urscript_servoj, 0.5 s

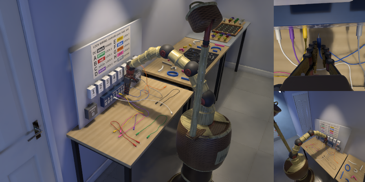R joints -8 36 24 69 2 41 -9, 763 104 113, 15 4 -99, 27 -96 0, 10. Torso joints 239. Base. Camera -832 1452 1453, 62 -57 -54, -67 -74 1
servoj([-0.1325, 0.6345, 0.4226, 1.2071, 0.0282, 0.7219, -0.1593])
rq_move(235)
set_torso([0.239])
set_base([0.000, 0.000, 0.0000])

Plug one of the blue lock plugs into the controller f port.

servoj([-0.1348, 0.6917, 0.3925, 1.1417, 0.0329, 0.7669, -0.1501])
rq_move(255)
set_base([0.000, 0.000, 0.0001])
